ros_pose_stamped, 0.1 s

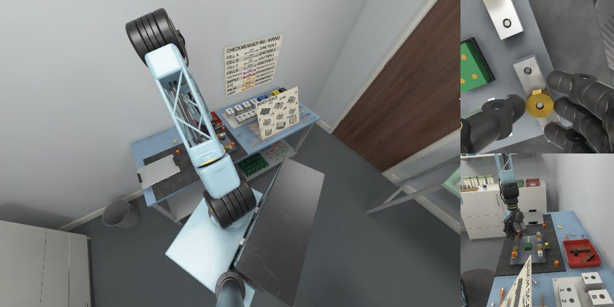R 398 -337 83, 0 0 -100, -59 81 0, 28, tips 0 -24 175, 30 17 176, 0 27 179, -30 19 177. Base. Camera -24 141 968, 28 -50 -82, -87 -49 0
pose: {position: {x: 0.3981, y: -0.3365, z: 0.0832}, orientation: {x: 0.309, y: -0.951, z: 0.000, w: 0.000}}
gripper: {position: 0.0281}
thumb: {thumb_x: 0.0000, thumb_y: -0.0239, thumb_z: 0.1751}
index: {index_x: 0.0303, index_y: 0.0171, index_z: 0.1763}
middle: {middle_x: 0.0000, middle_y: 0.0274, middle_z: 0.1793}
ring: {ring_x: -0.0303, ring_y: 0.0190, ring_z: 0.1767}
base: {forward: 0.0000, left: 0.0000, turn_left: 0.000}

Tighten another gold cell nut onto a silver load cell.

pose: {position: {x: 0.3979, y: -0.3363, z: 0.0831}, orientation: {x: 0.311, y: -0.950, z: 0.000, w: 0.000}}
gripper: {position: 0.0387}
thumb: {thumb_x: 0.0000, thumb_y: -0.0312, thumb_z: 0.1750}
index: {index_x: 0.0303, index_y: 0.0271, index_z: 0.1773}
middle: {middle_x: 0.0000, middle_y: 0.0304, middle_z: 0.1783}
ring: {ring_x: -0.0303, ring_y: 0.0261, ring_z: 0.1777}
base: {forward: 0.0001, left: -0.0001, turn_left: 0.000}
